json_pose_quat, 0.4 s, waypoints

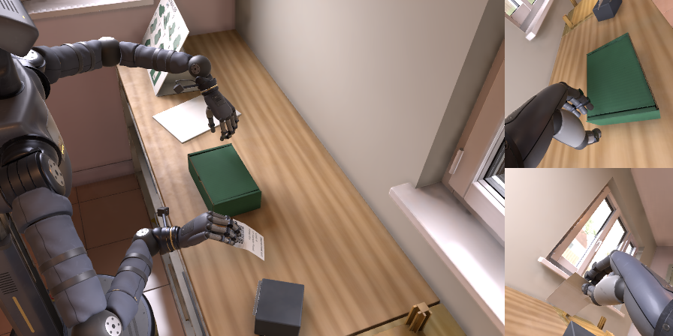R 483 -304 998, 87 -32 -38, 37 -11 92, 0, tips 16 46 123, 22 56 125, 4 55 125, -12 49 121, -27 53 109. L 591 145 947, -1 1 -100, -39 92 1, 35, tips 15 -22 125, 21 -72 125, 4 -72 125, -12 -72 122, -28 -74 109. Base. Camera 208 -1020 1945, 29 67 -69, 93 -37 4
{"right": {"position": [0.483, -0.304, 0.998], "rotation": [0.459, 0.675, 0.485, 0.313], "gripper": 0.000, "thumb": [0.016, 0.046, 0.123], "index": [0.022, 0.056, 0.125], "middle": [0.004, 0.055, 0.125], "ring": [-0.012, 0.049, 0.121], "little": [-0.027, 0.053, 0.109]}, "left": {"position": [0.591, 0.145, 0.947], "rotation": [0.002, 0.197, -0.980, -0.007], "gripper": 0.035, "thumb": [0.015, -0.022, 0.125], "index": [0.021, -0.072, 0.125], "middle": [0.004, -0.072, 0.125], "ring": [-0.012, -0.072, 0.122], "little": [-0.028, -0.074, 0.109]}, "base": [0.000, 0.000, 0.000]}

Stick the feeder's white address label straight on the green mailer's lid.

{"right": {"position": [0.509, -0.179, 1.001], "rotation": [0.444, 0.639, 0.529, 0.339], "thumb": [0.019, 0.067, 0.112], "index": [0.020, 0.041, 0.118], "middle": [0.005, 0.046, 0.121], "ring": [-0.012, 0.048, 0.120]}, "left": {"index": [0.021, -0.071, 0.125], "little": [-0.028, -0.075, 0.109]}}
